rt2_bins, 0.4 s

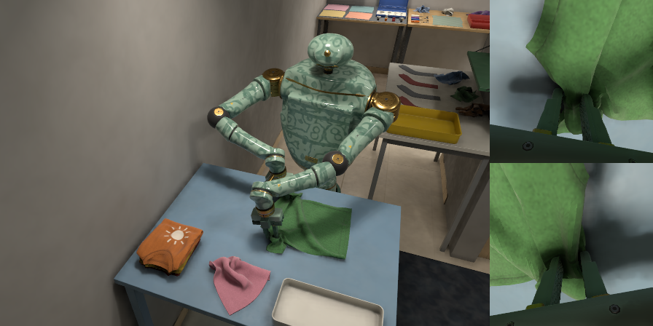R 340 -37 25, -11 19 -98, 9 -98 -20, 24. L 559 21 24, -4 20 -98, -27 94 20, 24. Base. Camera 1403 435 1072, -68 -43 -60, -52 85 -2

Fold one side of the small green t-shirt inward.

0 130 117 129 118 127 128 199 129 117 129 120 127 128 200 128 128 128
